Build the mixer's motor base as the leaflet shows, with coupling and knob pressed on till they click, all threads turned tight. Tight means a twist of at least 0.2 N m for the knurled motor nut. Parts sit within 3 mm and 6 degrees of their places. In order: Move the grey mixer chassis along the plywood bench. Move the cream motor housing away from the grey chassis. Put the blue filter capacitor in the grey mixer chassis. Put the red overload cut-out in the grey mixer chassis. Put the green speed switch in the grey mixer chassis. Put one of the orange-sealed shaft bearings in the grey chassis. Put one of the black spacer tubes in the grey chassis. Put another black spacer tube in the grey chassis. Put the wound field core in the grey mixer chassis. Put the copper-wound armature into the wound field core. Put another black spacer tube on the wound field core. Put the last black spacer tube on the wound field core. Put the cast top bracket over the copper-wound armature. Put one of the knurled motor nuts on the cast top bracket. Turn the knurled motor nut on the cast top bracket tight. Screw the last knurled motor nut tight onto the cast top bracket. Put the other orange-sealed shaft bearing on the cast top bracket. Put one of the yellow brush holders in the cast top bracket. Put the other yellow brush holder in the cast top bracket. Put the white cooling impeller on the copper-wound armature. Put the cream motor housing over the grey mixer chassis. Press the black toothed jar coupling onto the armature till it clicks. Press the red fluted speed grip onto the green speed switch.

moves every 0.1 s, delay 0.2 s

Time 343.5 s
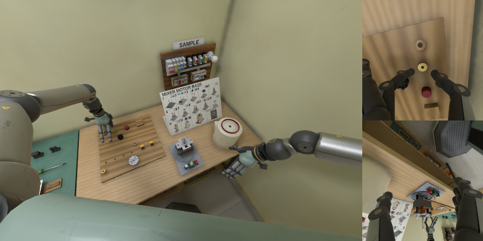C551 R557656311455588517464500407126t500425645i523574647m500574647r477574646e638556254 L379676373500600500486500599034t500527645i523397629m500475646r477398630e384563309 E507551

L501505498
L500505498
L500504499
L500504499
L501504499
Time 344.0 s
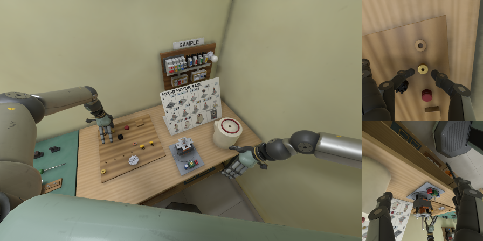C551 R557656311455588517464500407126t500425645i523574647m500574647r477574646e638556254 L379679373500600500486500599034t500527645i523397629m500475646r477398630e385565309 E507551

L501505498
L500504498
L500502498
L500501499
L500501499
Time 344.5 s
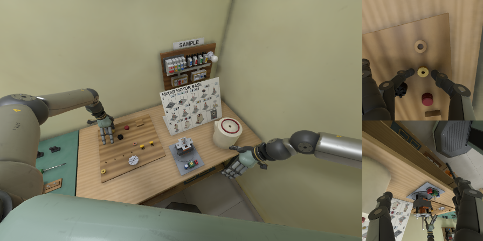C551 R557656311455588517464500407126t500425645i523574647m500574647r477574646e638556254 L379682372500600500486500599034t500527645i523397629m500475646r477398630e386567310 E507551

hold
L500500499
L500501499
L501501499
L500499499
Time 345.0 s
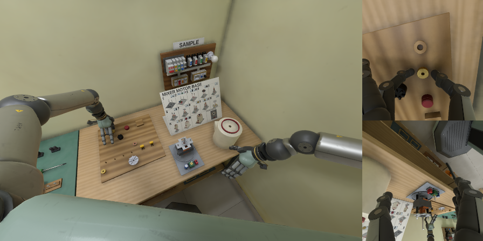C551 R557656311455588517464500407126t500425645i523574647m500574647r477574646e638556254 L379683373500600500486500599034t500527645i523397629m500475646r477398630e386568310 E507551

hold
hold
L501499498
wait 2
Lr500499499
Lt500496500m500504500
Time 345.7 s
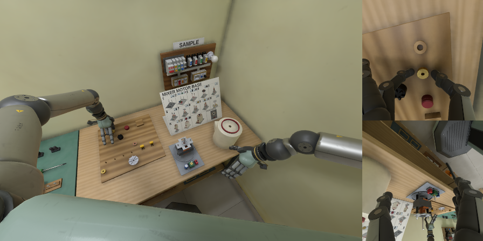C551 R557656311455588517464500407126t500425645i523574647m500574647r477574646e638556254 L379683373500600500486500599034t500527645i523397629m500475646r477398630e386568310 E507551

hold
Lt500496500m500504500
Lt500496500m500504500
Lt500496500m500504500
Lt500496500m500504500
Lt500496500m500504500
Lt500498499i500501501m500505498r500499499
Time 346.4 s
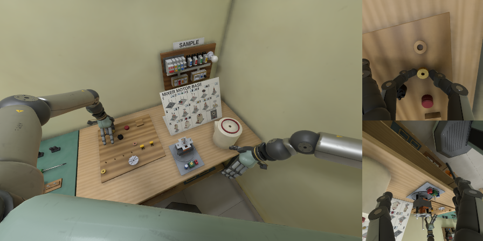C551 R557656311455588517464500407126t500425645i523574647m500574647r477574646e638556254 L379683373500600500486500599023t500522645i523397629m500481646r477399631e386568310 E507551

Lt500493497i500505504m500512495r500502501
Lt500489495i500506505m500519492r500505504
L500494499t500488496i500506505r500507505
L501488499i500506505r500505504
L500485499i500506505r500503502
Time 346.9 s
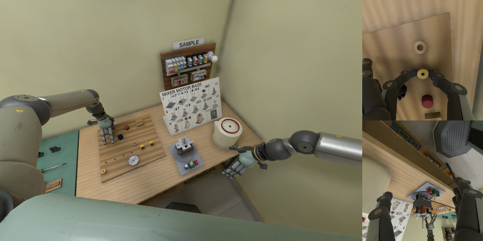C551 R557656311455588517464500407126t500425645i523574647m500574647r477574646e638556254 L379683372500600500486500599018t500520644i523401632m500483646r477403634e386568310 E507551

L500484498i500507505r500501501
L501486499i500507504
L501491499i500506504r500502501
L500495499i500506504r500501501
Li500506503r500501501
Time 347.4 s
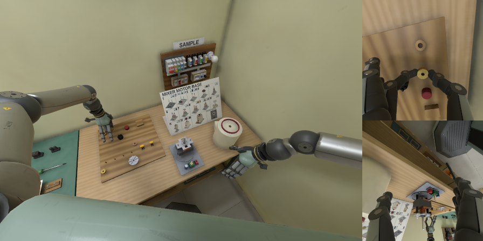C551 R557656311455588517464500407126t500425645i523574647m500574647r477574646e638556254 L379676373500600500486500599018t500519644i523411640m500484646r477410639e383564309 E507551

Li500502501r500502501
Li500501500r500501500
Li500502501r500499499
L502492498
L505484497
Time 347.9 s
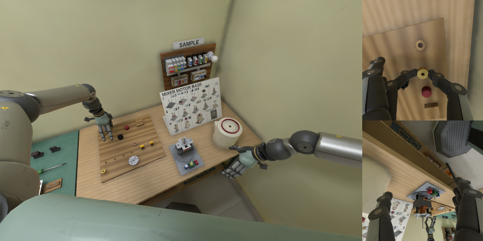C551 R557656311455588517464500407126t500425645i523574647m500574647r477574646e638556254 L379675373500600500486500599018t500519644i523417643m500484646r477415643e383563308 E507551

L519481492
L534481485
L545484482
L550488481
L552490481
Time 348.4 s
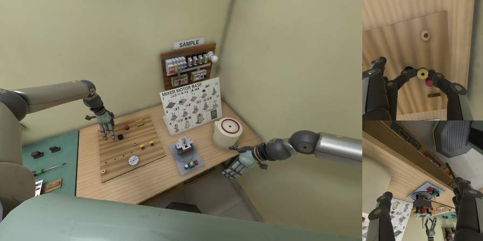C551 R557656311455588517464500407126t500425645i523574647m500574647r477574646e638556254 L387668369500600500486500599018t500519644i523419644m500484646r477416643e379558305 E507551

L551490481e505494505
L551490481500500500500
L550491481
L551490481
L551490481
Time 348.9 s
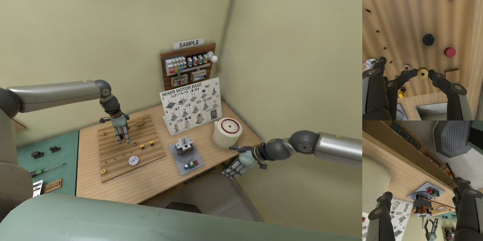C551 R557656311455588517464500407126t500425645i523574647m500574647r477574646e638556254 L415663360500600500485500599018t500519644i523419644m500484646r477416643e379555305 E507551

L551491480
Re499500503 L551491481e524497518
L551491481500499500500
L550490482
L550490481
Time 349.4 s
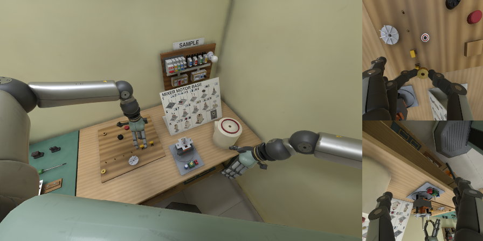C551 R557656311455588517464500407126t500425645i523574647m500574647r477574646e638556254 L443658349500600500485500599018t500519644i523419644m500484646r477416643e387555312 E507551

L550490480e536495520
L550491481e541487519
L548491482e543490516
L545491483e540493513
L539492485e537488510
